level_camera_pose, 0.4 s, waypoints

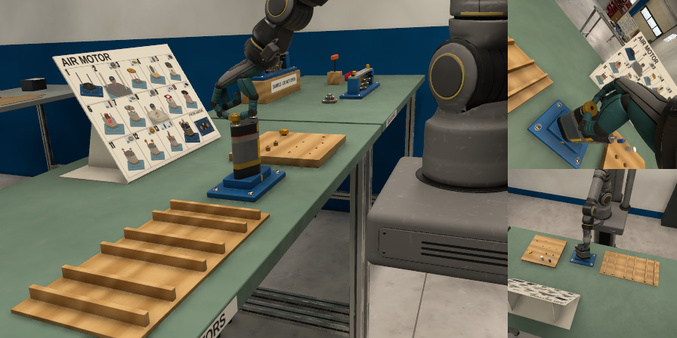R -42 171 874, 0 100 0, -93 0 37, 11, tips 15 23 90, 14 55 92, 6 38 53. Base. Camera 306, -2 29 96, 100 5 0
R489543468500600500407500537011t500500500i500500500m500500500 B500500500

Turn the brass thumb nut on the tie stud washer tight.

R490542468500600500446500584000t500508497i501490496
